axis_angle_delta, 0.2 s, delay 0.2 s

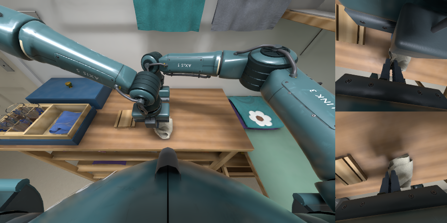R 428 49 56, -21 0 -98, 0 -100 0, 3. L 362 50 66, 21 0 -98, 0 -100 0, 8. Base. Head 0 48. Camera 108 0 426, 67 0 -74, 0 -100 0

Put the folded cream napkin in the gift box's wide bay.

right position: 0.0 -0.3 1.3; rotation: -0.34 0.89 0.31 0.1; gripper: 0.0
left position: 0.0 -0.3 0.8; gripper: 0.6
base: 0.0 0.0 0.0
